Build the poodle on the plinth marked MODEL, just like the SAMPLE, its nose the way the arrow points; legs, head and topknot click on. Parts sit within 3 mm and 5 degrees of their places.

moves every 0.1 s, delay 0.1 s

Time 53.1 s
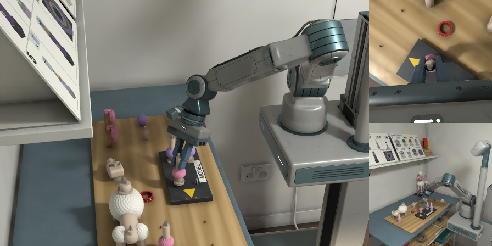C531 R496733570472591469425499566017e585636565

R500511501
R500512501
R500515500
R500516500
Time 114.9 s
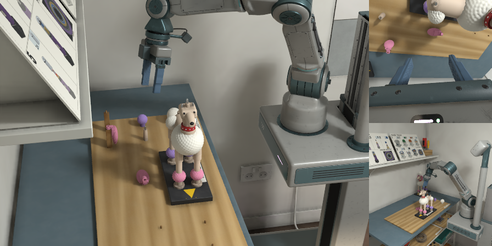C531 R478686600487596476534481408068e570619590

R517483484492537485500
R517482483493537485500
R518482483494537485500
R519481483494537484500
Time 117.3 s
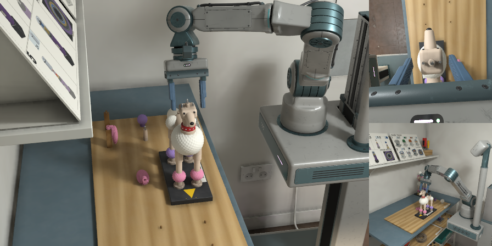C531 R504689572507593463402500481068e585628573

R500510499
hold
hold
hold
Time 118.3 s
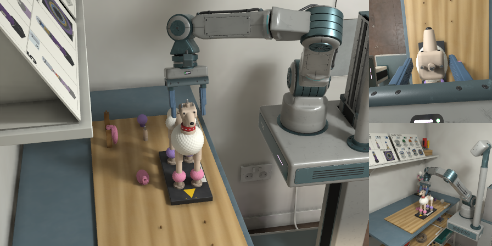C531 R504692572507593463402500481063e585629572

R500500500500500500460
R500500500500500500490
R500500500500500500490
R500503500500500500490
R501507500
R501511500
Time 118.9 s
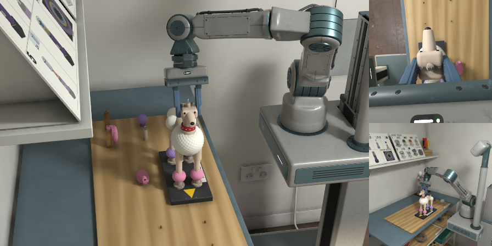C531 R504692572507593463402500481043e585629572

R500514500
R500514500
hold
hold
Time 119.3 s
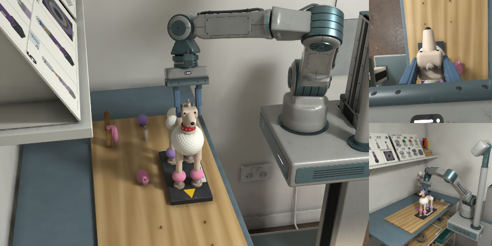C531 R504692572506592462402499481043e585629572

R500507499500500499500
R500501499
R500500499500499500500
R500499499500499500525
hold
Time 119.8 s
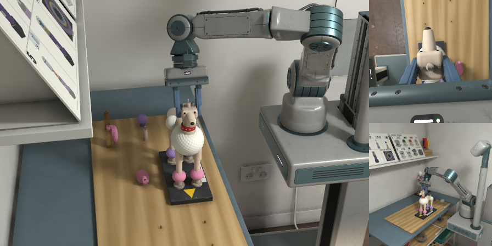C531 R504692572507593463402499480046e585628573

hold
R500500501
hold
hold
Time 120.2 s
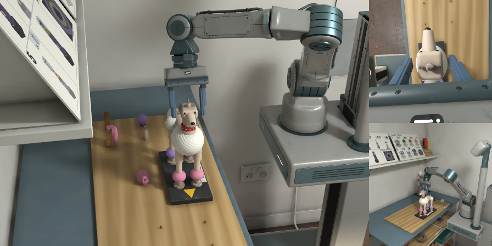C531 R504692572507593463402499480068e585628573

hold
R500486503
R500471506e503493507
R499457508503500501500e504492508
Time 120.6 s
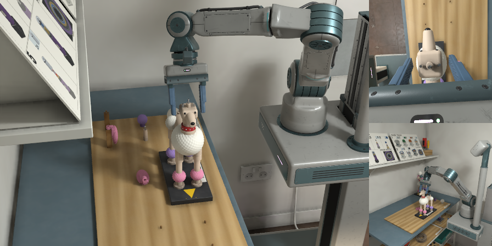C531 R504684573507593463402499480068e585627574

R496453506507500502500e502494506
R492458492510500502500e498501499
R488471477511500502487
R486497463513500502500
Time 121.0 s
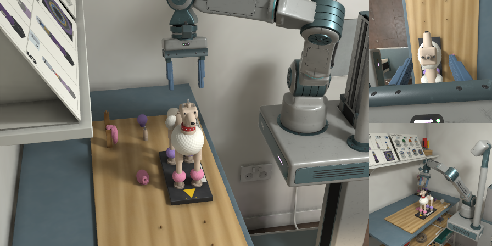C531 R500668568503597477402499480055e585627574

R485519457514500503500
R486531457515500504500
R487534458516499504500
R487534459517499504500
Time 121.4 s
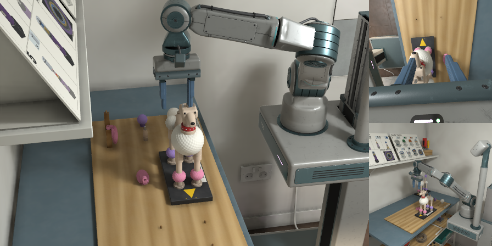C531 R495681550498600500402499479055e581640563

R486533460517500504500
R487533461517500504500
R487535462518500503500e474537488
R485539468518500503500e470533494
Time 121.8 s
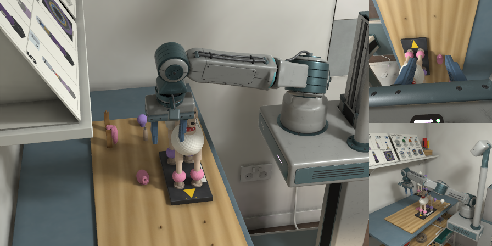C531 R490694535494597524402499479055e572657555

R483543477518499504500e469530498
R483545496517499504500e477530497
R483545514517499504500e488525496
R485542531516500504500e500517494
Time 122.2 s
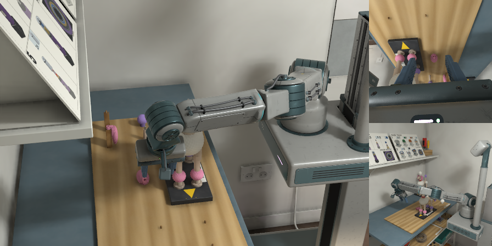C531 R483713532488587548403499478055e562669553

R488537541516500503500e507514493
R490533546516499503500e509512493
R489531548515499503500e507509495
R489530548513500503500e503510496
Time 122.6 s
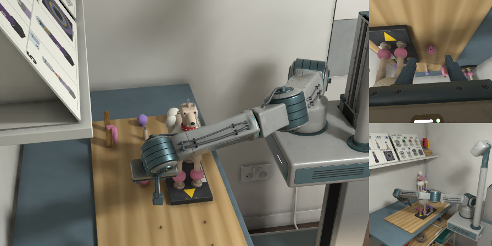C531 R477729553484571568403500477055e565675551

R490530547512500502500e499509498
R491529543511500502500e497510499
R492526538509499502500e494504501
R494520530505500501500
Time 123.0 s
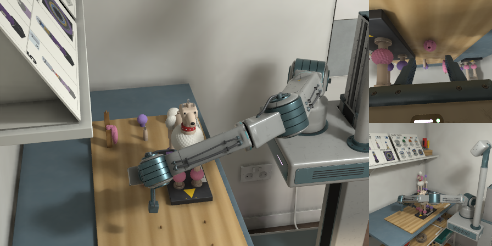C531 R473740569482561577403500477055e564678551

R495513521502500500500
R497507510
hold
R501500500
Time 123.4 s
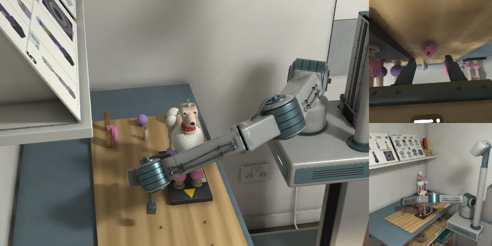C531 R472744574482560578403501477055e562679551

hold
R500501501
R499505508499500501500
R498510516
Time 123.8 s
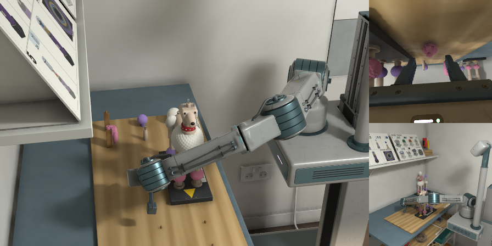C531 R472745576482560578403500477055e563679551

R497513520499499500500
R496515521
R496513518
R497510513
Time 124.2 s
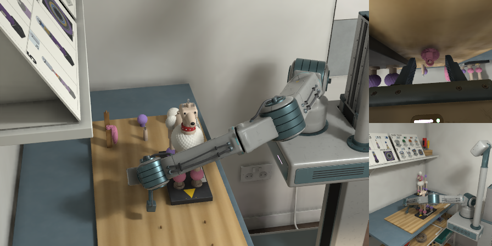C531 R470751584481561577403500476055e562681551

R499505507
hold
hold
hold
R500500500499500500460
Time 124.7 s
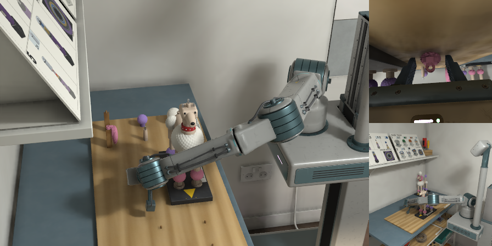C531 R470752586481561577403500476055e561681551

R500500500499500500460
R500500501500500500463
hold
R500499499
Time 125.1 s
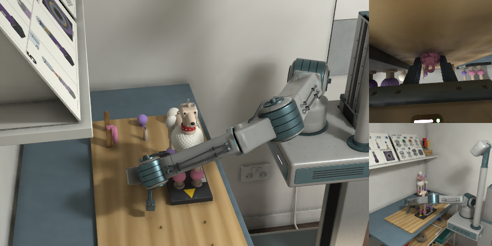C531 R470752586481561577403500476034e561681551

R502493491
R504486482e503492500
R506477472e505489500
R508470466e507487500
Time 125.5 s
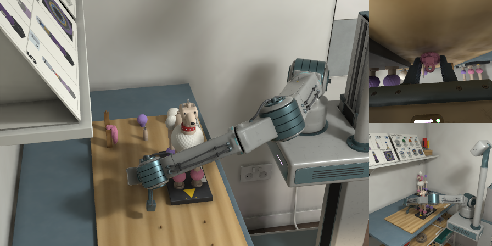C531 R471748581481561577403500476034e563678551

R508462466
R507455472500501500500
R504449481
R502446490
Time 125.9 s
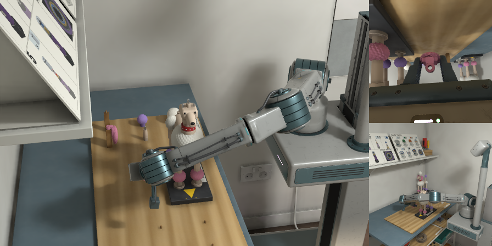C531 R474728567481561577403500477034e566671552

R501444496499500500500e502471509
R501444498497500499500e500468512
R502448499491500498500e501462516
R503454500485500497500e501458520
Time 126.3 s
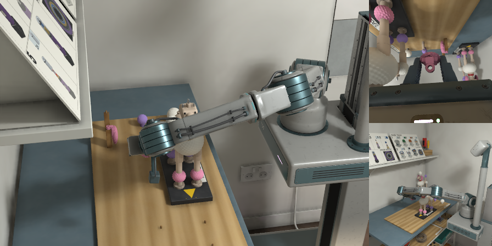C531 R475707565482564575403500476034e566658557

R505460501482500496500e502458523
R506465503481500496500e503460525
R508469505481501496500e504461526
R509470507481501496500e505463528
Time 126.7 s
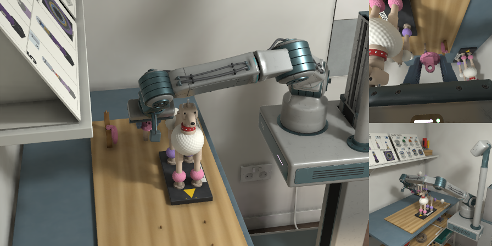C531 R477691565486582555403499477034e568640567

R510472508481500496500e507464529
R512473509482500496500e508466531
R514473512482500496500
R515474515481501496500
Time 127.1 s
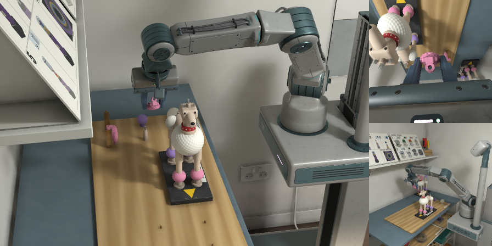C531 R482679569492595531403499477034e571625580

R517474517482501496500
R518475519484500496500
R517479518487500497500
R514484516491500498500
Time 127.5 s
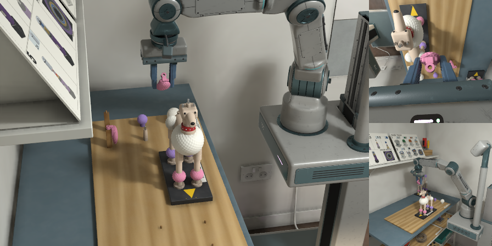C531 R489668576497600506402499478034e577614595

R508491509495500499500
R503497503
hold
hold
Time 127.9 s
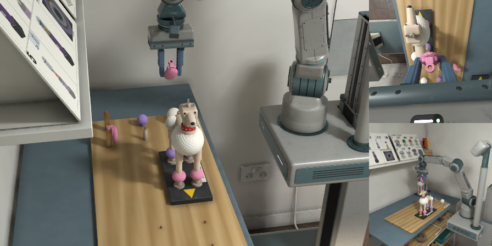C531 R492665580499600500402499478034e578611599

R507500512499500500500
R514499524498500499500e514486527
R522498535496500499500e519481544
R525498540496500499500e521480558
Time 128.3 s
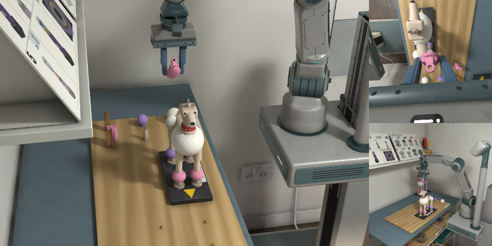C531 R496665586499600498402499478034e583606610

R525499539495500499500
R522500536495500498500
R520501535495500498500e502497590
R520501540494500499500e503506592
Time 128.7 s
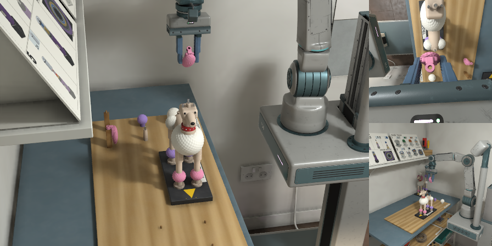C531 R506665604501599490402499478034e587602643

R519501547493500499500
R512506550492500498500
R499512547492500498500
R482517541492500498500
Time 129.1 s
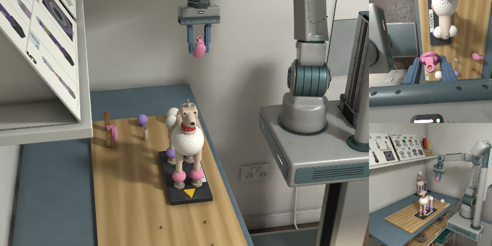C531 R511667624503598478402498479034e590607671

R469519534491500498500e475510518
R459521523491500498500e462515522
R454522517491501498500e454522527
R452522512491501499500e450528528
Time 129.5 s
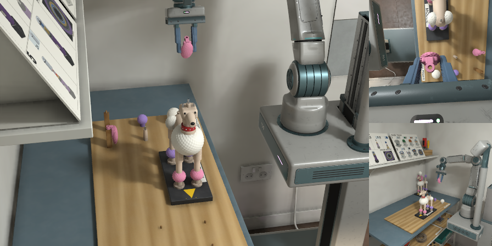C531 R495676635507594465402499479034e575613680

R451522510491500499500e449532527
R451521509491500499500e450535523
R451521509491501499500e451537517
R451521509492501499500e453540512
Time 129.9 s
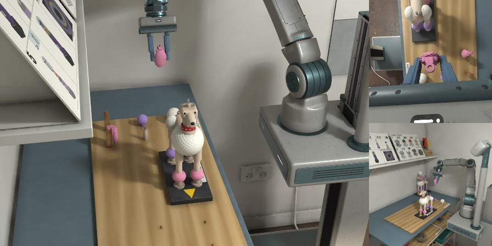C531 R477684639509589455402499479034e554628690

R450521509492501499500e453542507
R450521509492500499500e453543502
R452523509492500499500e455544497
R456528509493501499500e459545493
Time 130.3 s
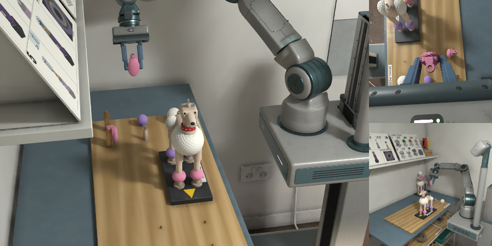C531 R456693643511582444402499479034e534646691

R462534507494501499500e464544491
R473539505495500499500e473539494
R483540503496500500500e483532500
R492534502497501500500
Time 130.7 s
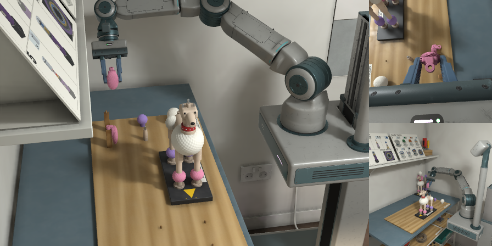C531 R442709645513577438402500480034e522663688

R498524501498501500500
R500512500
hold
hold
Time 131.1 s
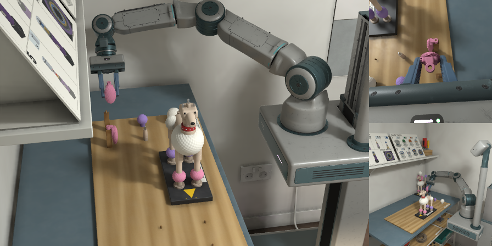C531 R441717645512576436402499481034e521667689

hold
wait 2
Re499492494
Re498485488
Re498483486
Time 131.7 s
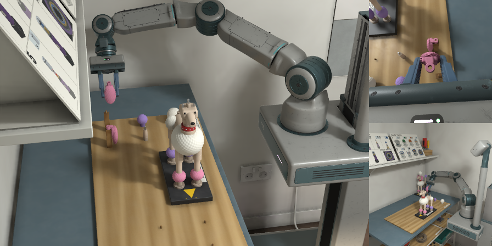C531 R441717645512575436402499481034e521664687

Re498484485
R501500500e497484484
Re497486484
R500500500e495488483
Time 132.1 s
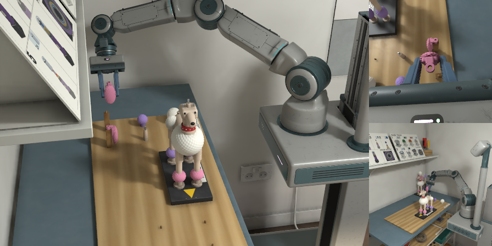C531 R441717645512575435402499481034e520657680

Re495490482
R500500500e496490482
Re495492482
Re495493483
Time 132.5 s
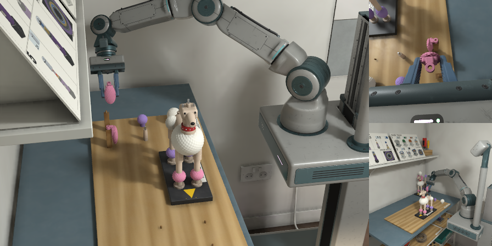C531 R441717645512575435402499481034e519653673

hold
hold
hold
R496511501
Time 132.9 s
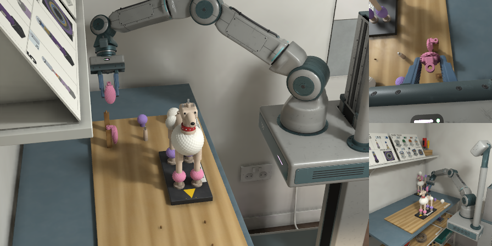C531 R441717645512575435402499481034e518652670

R492524501
R490535501499500500500
R491539501
R495537500
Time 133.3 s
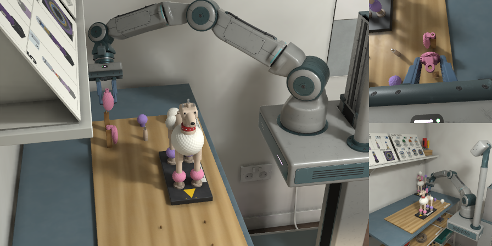C531 R437730646512575435402499480034e513662671

R498531501
R500523502
R500515502
R500507501
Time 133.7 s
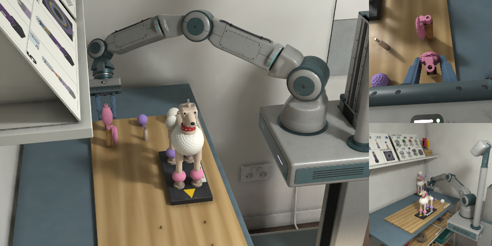C531 R437740646512575435402499481034e512668671

hold
hold
hold
R500500499
R499501499500501501500
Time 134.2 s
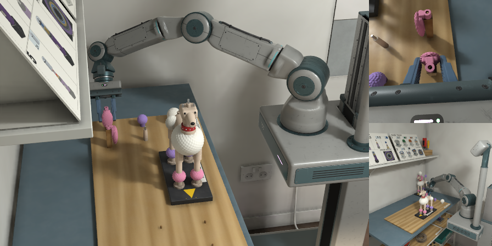C531 R437741646512575435402499481034e511668672

R499504499
R500505500500500500500
R500504500
hold
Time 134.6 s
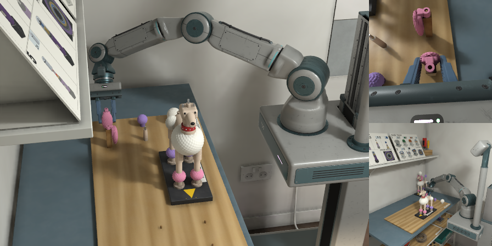C531 R436743646511575435402498481034e511669672

hold
hold
R500503500
R500505500
hold
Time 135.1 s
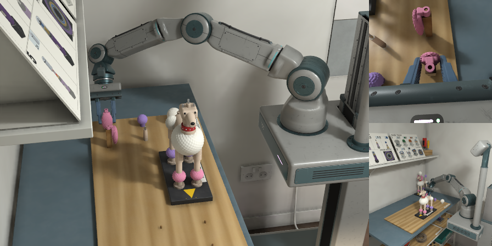C531 R436744646511575435402498481034e511670672

hold
R500501500500500500521
R501500500
hold
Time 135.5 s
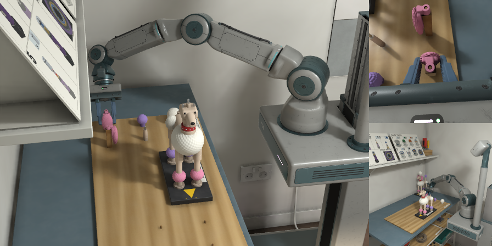C531 R436744646511575435402498481055e511670672

hold
hold
hold
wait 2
R499487505501501500500
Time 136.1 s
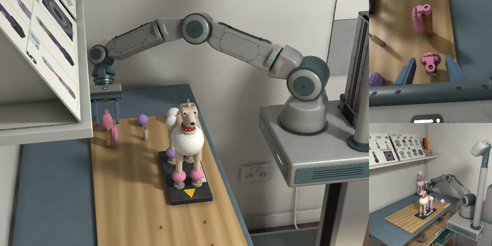C531 R436744646511575435402498481055e511669672

R498473510502504498500
R499463511507513495500
R501462508512523492500
R504464501515529491500
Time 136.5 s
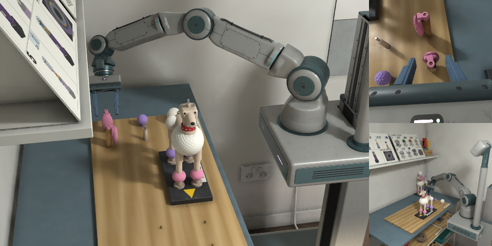C531 R436733650507579439400504494055e516657670

R508470493515532492500
R511480485513534493500
R513486480512534495500
R513492478511535497500
